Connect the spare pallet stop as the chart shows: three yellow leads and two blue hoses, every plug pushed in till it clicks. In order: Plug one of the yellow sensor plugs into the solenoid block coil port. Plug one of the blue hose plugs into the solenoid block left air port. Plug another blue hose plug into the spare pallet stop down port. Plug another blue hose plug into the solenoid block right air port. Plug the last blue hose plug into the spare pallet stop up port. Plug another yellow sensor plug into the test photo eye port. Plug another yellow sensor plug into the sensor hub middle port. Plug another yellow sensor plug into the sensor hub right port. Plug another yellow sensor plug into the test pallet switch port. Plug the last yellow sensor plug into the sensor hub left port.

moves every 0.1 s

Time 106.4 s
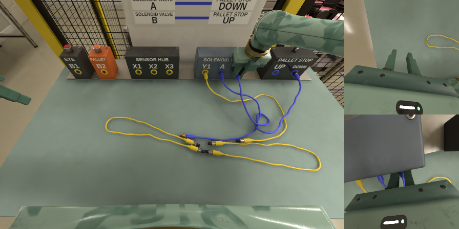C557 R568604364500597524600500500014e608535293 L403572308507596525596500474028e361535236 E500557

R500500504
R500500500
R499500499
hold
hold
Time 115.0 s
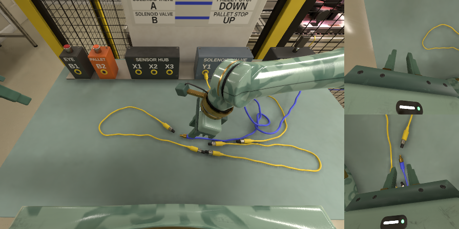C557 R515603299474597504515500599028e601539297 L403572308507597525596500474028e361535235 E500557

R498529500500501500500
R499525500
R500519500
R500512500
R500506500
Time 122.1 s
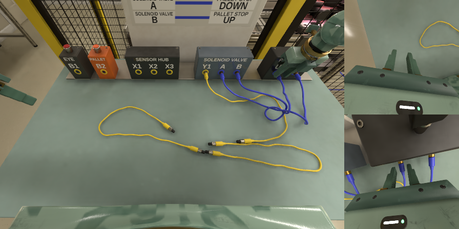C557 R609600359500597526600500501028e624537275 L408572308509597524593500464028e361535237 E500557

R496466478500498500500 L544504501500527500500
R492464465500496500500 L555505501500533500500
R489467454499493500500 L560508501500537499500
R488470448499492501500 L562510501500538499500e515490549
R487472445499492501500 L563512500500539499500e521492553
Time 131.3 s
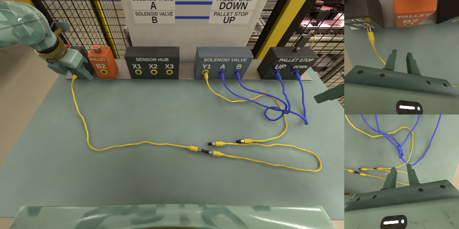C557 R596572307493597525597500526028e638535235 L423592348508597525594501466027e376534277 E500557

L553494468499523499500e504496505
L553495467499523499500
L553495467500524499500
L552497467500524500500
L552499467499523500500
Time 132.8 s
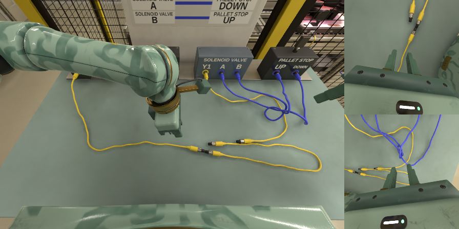C557 R596572307494597525597500526028e638535235 L507594297525597498493500400027e419535306 E500557

L538504475500517499500
L527503483500512499500
L516501490500507499500
L507500495500504499500
hold
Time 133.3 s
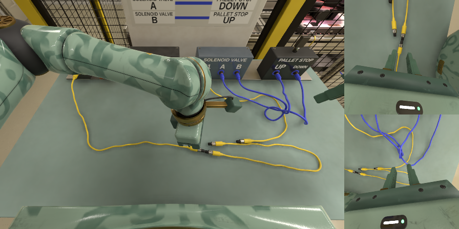C557 R596572307493597525597500526028e638535235 L518595290525597494476500403027e433538309 E500557

hold
L500500500
L500501500
L500505500
L500510500
L501519500500500498500
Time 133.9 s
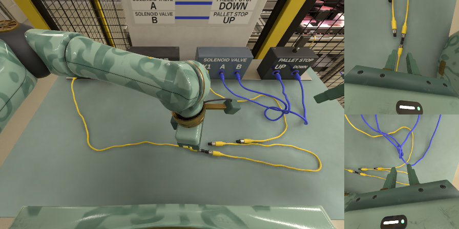C557 R596572307493597525597500526028e638535235 L518598290525597494476500403027e434540308 E500557

L501528500
L500530500
L500526500500500499500
L500519499
L500512499
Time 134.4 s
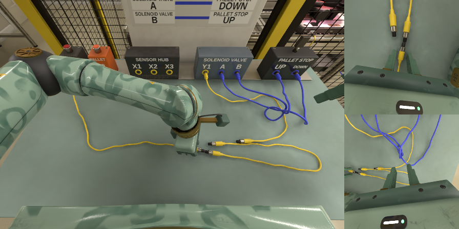C557 R596572307493597525597500526028e638535235 L518612290527596493476500403027e433551307 E500557

hold
L500501500500500500472
hold
hold
hold
hold
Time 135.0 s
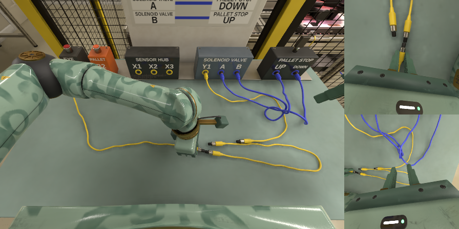C557 R596572307493597525597500526028e638535235 L518613290527596493476500403014e433552307 E500557

L500494500
L499487500
L499474500500499500500
L498464502500497500500
L493462513500488500500
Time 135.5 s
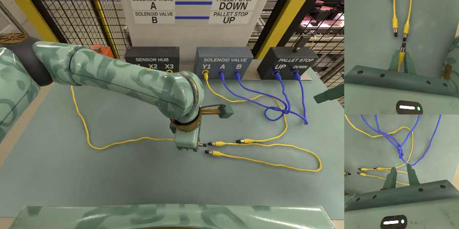C557 R596572307493597525597500526028e638535235 L517601291528596495481500402014e432544308 E500557

L486466525500478501500
L480479534499470501500
L478493538499466501500
L477499540500464501500
L477500540501463501500
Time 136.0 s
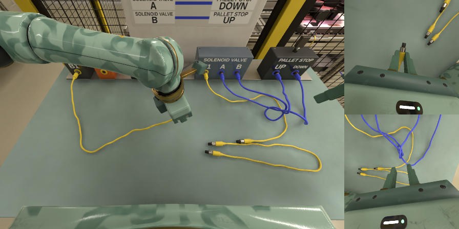C557 R596572307493597525597500526028e638535234 L506593311525596511540500408014e422532307 E500557

L476500538500464501500
L476500539500464501500
L475500539500464501500
L475500539500464501500
L475499539500463501500
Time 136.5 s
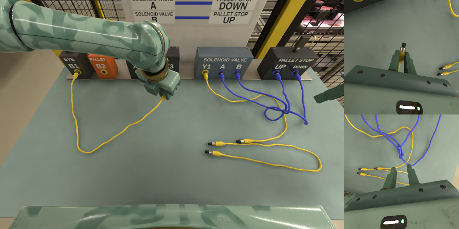C557 R596572307493597525597500526028e638535235 L493593332512596523589500455014e417526305 E500557

L476500537500465501500
L479504536500469501500
L483509533500476500500
L490515529500485500500
L495518525500492500500
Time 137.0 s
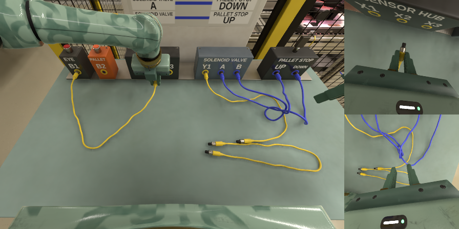C557 R596572307493597525597500526028e638535235 L484598351500597525600500499014e420526306 E500557

L499516518
L500512511
L501506504501501500500
hold
hold
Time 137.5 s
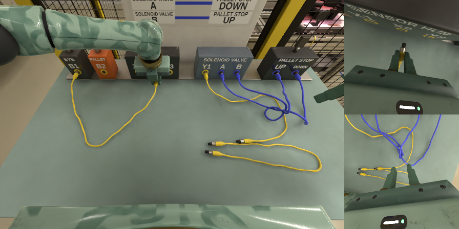C557 R596572307493597525597500526028e638535235 L483602355500597526600500500014e422531307 E500557

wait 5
L500499500
hold
hold
L498499502
L495498505
L493498507
L494498507
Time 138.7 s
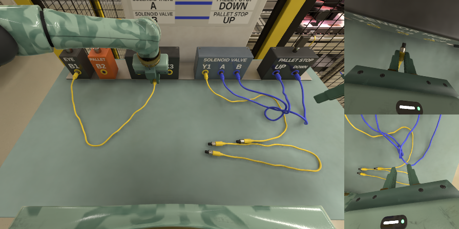C557 R596572307493597525597500526028e638535235 L482602357500597526600500500014e422531307 E500557

L496499507
L497499507
L498499507
L499499506
L500500507
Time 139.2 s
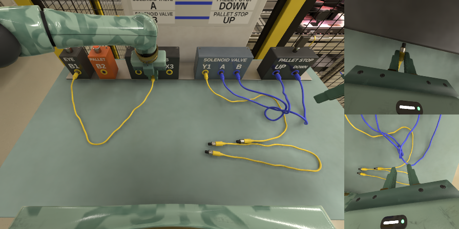C557 R596572307493597525597500526028e638535235 L480602361500597526600500500014e422532307 E500557

L500500507
L500499508
L500500509
L500500509
L500500509
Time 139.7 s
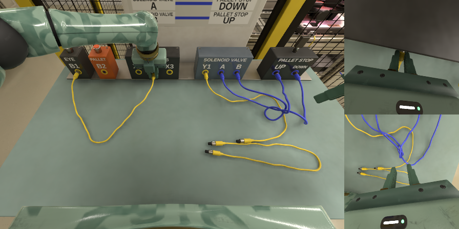C557 R596572308493597525597500526028e638535235 L480602364500597524600500500014e425533308 E500557

hold
hold
L500500505
hold
hold
L500500502
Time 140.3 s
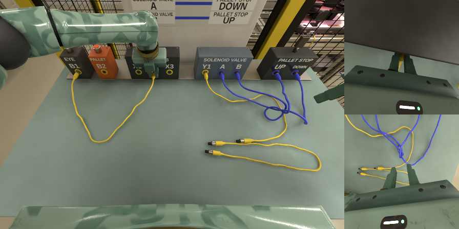C557 R596572308493597525597500526028e638535235 L480602365500597525600500500014e425533308 E500557

L500500499501500500514
L500500499501500500500
hold
L500499499
R499500499 L500498499
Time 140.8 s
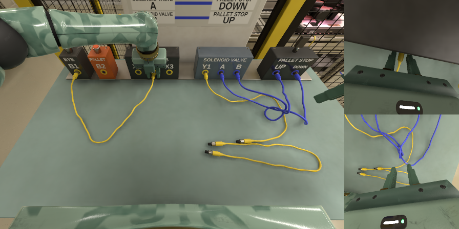C557 R596572307493597525597500526028e638535235 L480602364500597526600500500028e424533307 E500557

R494501498500496500500 L500493498
R487503497500491500500 L498487495
R475505494500484500500 L490479488500501500500
R463509491500476500500 L479474481500502500500
R453513488500469500500 L467473474500503500500
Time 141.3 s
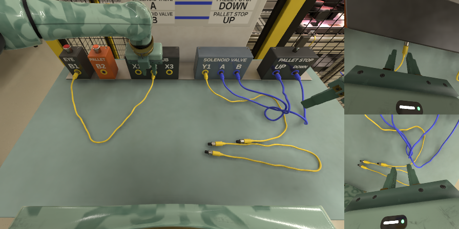C557 R586575305488597523588500548028e638534238 L476593359500596526600500498028e417527305 E500557

R447517486500464500500 L458475469499504500500
R445520486500463500500 L453477468499505500500
R446523486500463500500e491495540 L452479468499505500500
R447525486500464501500 L452480467499504500500
R449526486500465501500 L452482466499504500500
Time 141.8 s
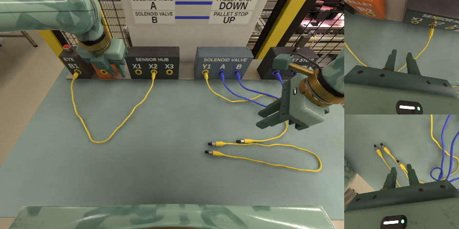C557 R557586298477597510538500593028e633532258 L452581342503596527600500490028e390521289 E500557

R455526487500469501500 L452484466499505501500
R462523489501474500500 L451487465499505501500
R474516493501482500500 L452489466499504500500
R484510496500489501500 L451490465499504500500
R493504498500495501500 L451491465499505501500
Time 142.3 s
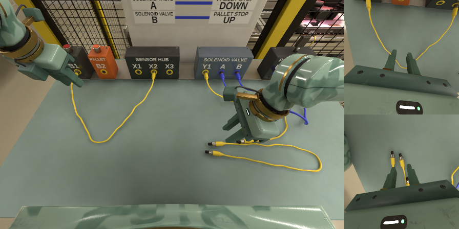C557 R539597293474597499496500600028e624536276 L426574324505596526598499482028e369525262 E500557

R498501499 L451492466499505501500
L455494469499504500500
L462496473499504500500
L473498480
L483499488499501501500
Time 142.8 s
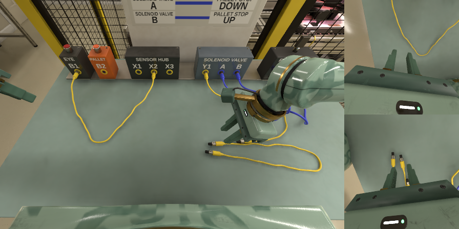C557 R539597293474597499495500600028e623537277 L404572309508596526597499474028e361535236 E500557

L492499495
hold
hold
hold
R500505500
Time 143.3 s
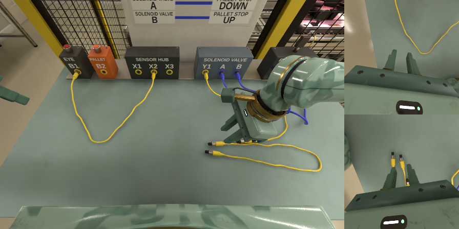C557 R539597293474597499495500600028e623537277 L402571308507597525597500474028e361536235 E500557

R499511500
R498520501500501500500
R497527501
R498528501
R500525500
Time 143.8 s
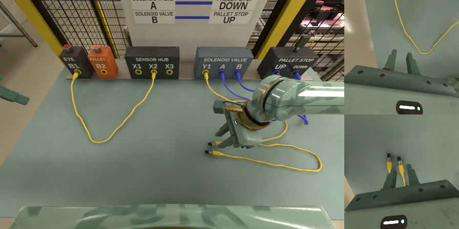C557 R538610293474597498496500600028e622543278 L402571308507597525597500474028e361536235 E500557

R500519500501501500500
R500512500
R500506500
R500502500500500500472
hold
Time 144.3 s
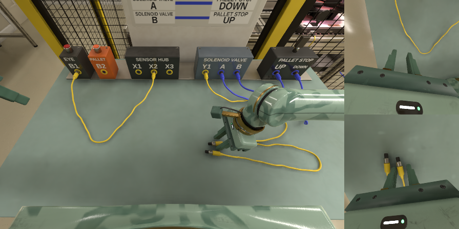C557 R538614294474597499497500600014e621547278 L402571308507597525597500474028e361536235 E500557

hold
hold
R500501500
R500496500
R500487500
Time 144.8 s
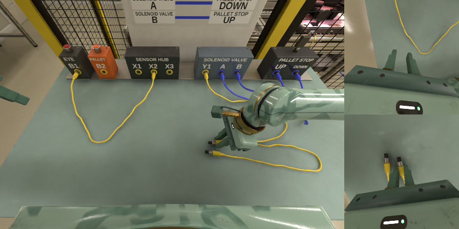C557 R538613293474597499497500600014e621546278 L402571308507597525597500474028e361536235 E500557

R499472499
R497461501500503500500e498474504
R487460513500513500500
R475467527499524500500
R467480536499532500500
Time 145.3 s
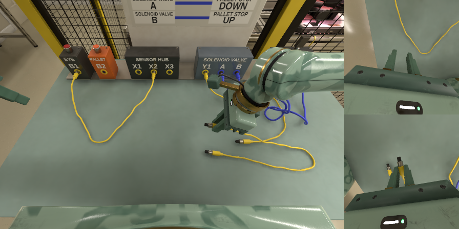C557 R530595302475597505523500597014e617535284 L402571308507597525597500474028e361536235 E500557

R464493541500536500500
R464499542501537500500
R464499542501538500500
R463499542501539501500
R464499542501538501500
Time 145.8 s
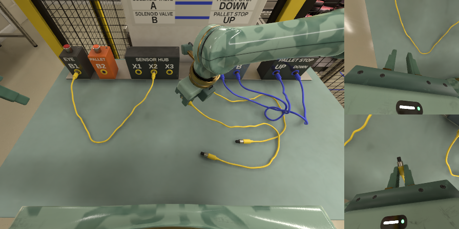C557 R511595324485597520581500559014e592528301 L402571308507597525597500474028e361536235 E500557

R464499542501537501500
R465500541501537500500
R469503539501533500500
R476507536501526501500
R485514532501517501500
